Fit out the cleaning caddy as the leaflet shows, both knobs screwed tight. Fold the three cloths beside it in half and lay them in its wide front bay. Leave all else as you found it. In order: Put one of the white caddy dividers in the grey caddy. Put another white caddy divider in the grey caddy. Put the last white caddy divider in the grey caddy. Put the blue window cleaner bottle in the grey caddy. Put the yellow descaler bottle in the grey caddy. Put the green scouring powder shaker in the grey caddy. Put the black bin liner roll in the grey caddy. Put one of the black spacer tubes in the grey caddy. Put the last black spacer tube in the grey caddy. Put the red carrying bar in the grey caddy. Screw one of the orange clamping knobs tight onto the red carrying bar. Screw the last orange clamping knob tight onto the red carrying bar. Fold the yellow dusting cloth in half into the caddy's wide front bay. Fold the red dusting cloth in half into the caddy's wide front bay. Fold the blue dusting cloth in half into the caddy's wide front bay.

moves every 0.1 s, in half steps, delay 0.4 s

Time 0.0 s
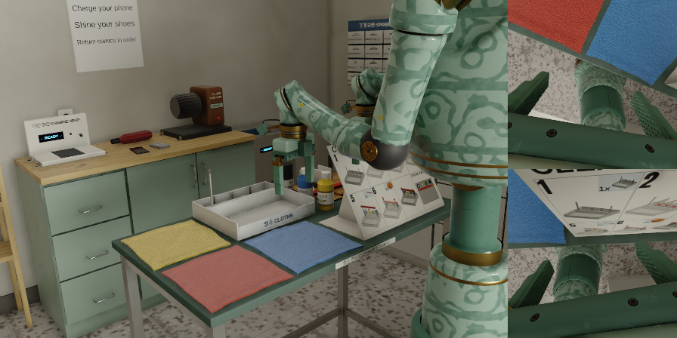C516 R573596594500600501568499574110e645539600 L516596535501600501568499574110e555558477

hold
R508496500500502500500
R519492505502504502500
R530486509503506504500
R541480511503506504500
R554474514505510503500
R563470519505512503500
R571470519505514503500
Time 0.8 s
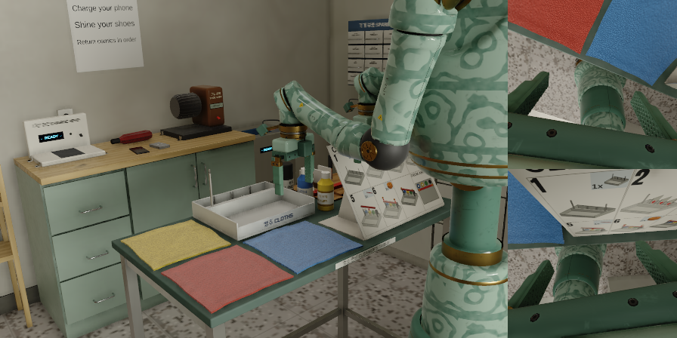C516 R575595594499600502569499572110e647539601 L515597535501600500568499574110e554558477

R573468521505514505500
R573466521507514505500
R566468518505512503500
R560472517505510503500
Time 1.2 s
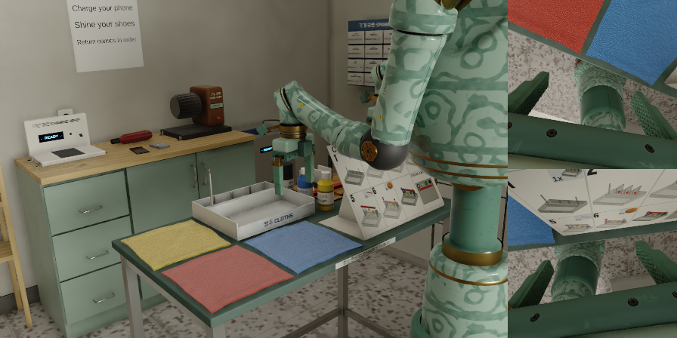C516 R587589598497600505574499567110e659534604 L516597535501600501568499574110e554558477

R558474516505510503500
R551478513505510503500
R545480512503510504500
R537482511502508502500
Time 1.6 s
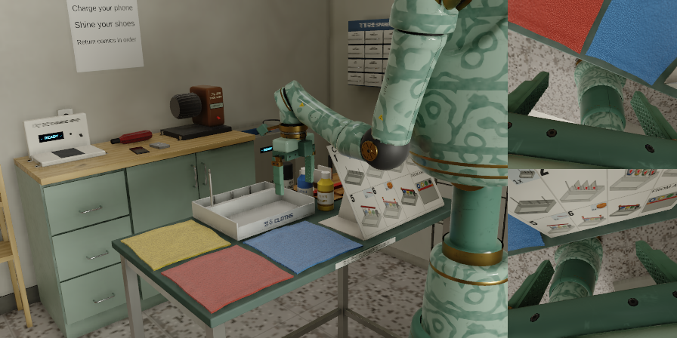C516 R602583602493599510581499559110e675524606 L516596535501600501568499574110e554558477

R528486509502506502500
R522490506
R517492505
R511494502500502500500
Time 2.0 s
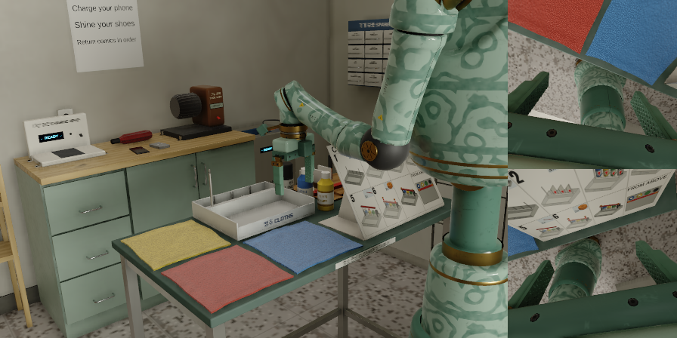C516 R612578604491599514585500553110e686512607 L516596535501600501568499574110e554558477

R504498501
hold
hold
hold
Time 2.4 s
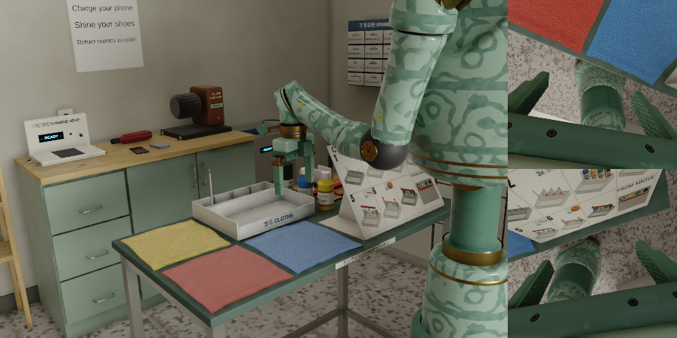C516 R616576606491599515586500552110e691505607 L516596535501600501568499574110e554558477

B500502500
B500506499
B500511497
B499516496
B499522495
B499528494
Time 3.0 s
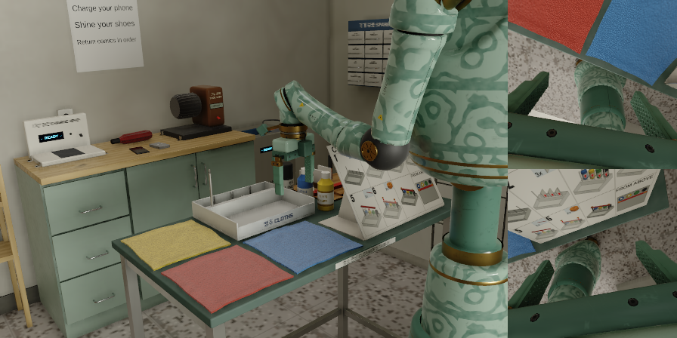C516 R617576606491599515586500551110e691504607 L516596535501600500568499574110e554558476

B499533493
B499538492
B499542491
B499546490
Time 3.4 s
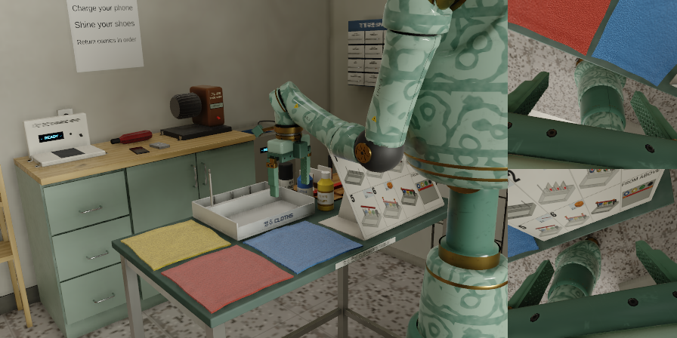C516 R614576601491599515587500550110e688504601 L512596531501600500568499573110e550558472

B499550489
B499553488
B498555488
B498557488
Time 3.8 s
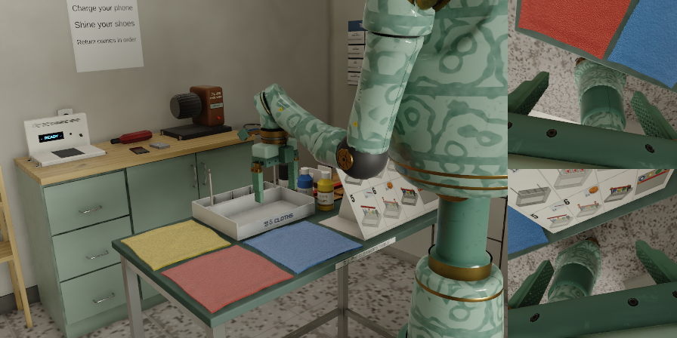C516 R606576589492599515588500548110e680504588 L502596522501600500570499571110e539558462

B499558488
B499559487
B498558487
B498558488
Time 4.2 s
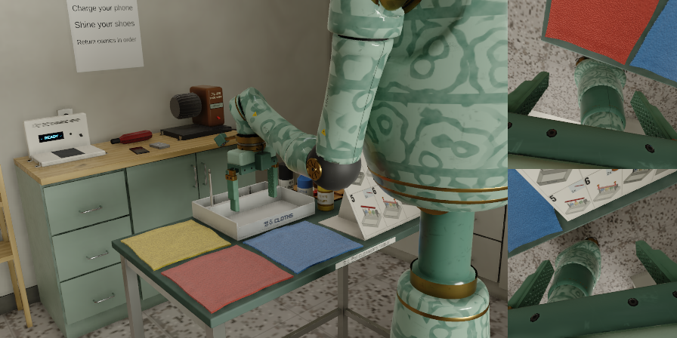C516 R594576572492599515589500545110e668504569 L488596509501600500572499569110e523558448

B499557488
B499555488
B499554488
B499551489
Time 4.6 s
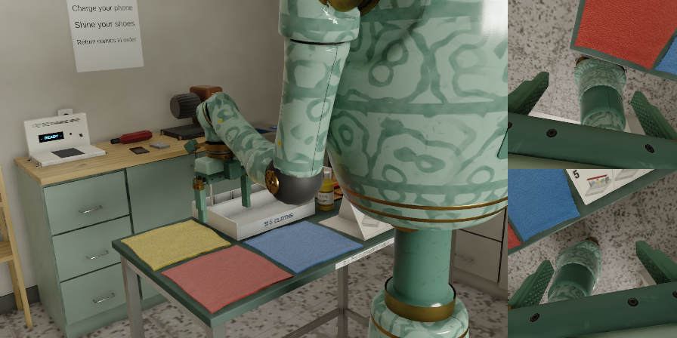C516 R580576554493599516591500541110e654504548 L472597495501600500575499566110e505558432

B499547490
B498544490
B499540491
L502498500 B499535493
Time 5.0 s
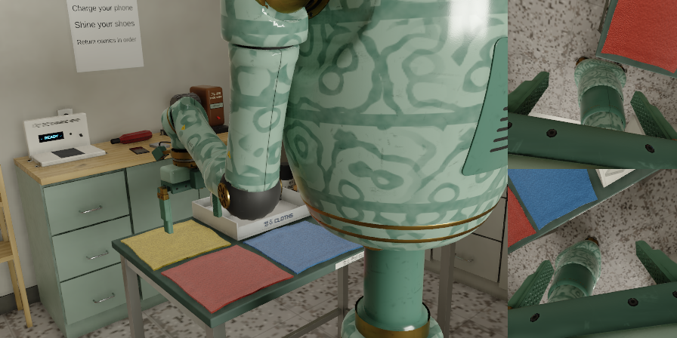C516 R566576538493599516592500538110e640504529 L457596482501600500577499564110e487558419

B499530494
B499524494
B500519496
B500514497
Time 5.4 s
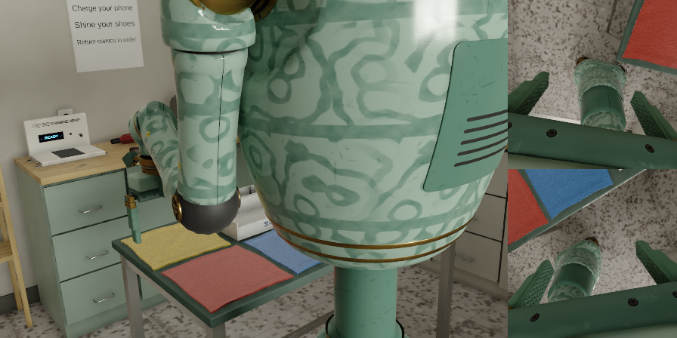C516 R555576525494598516593500536110e629504514 L444596472501600501579499561110e472558408

B500507498
B500503498
B500504495
B499508488
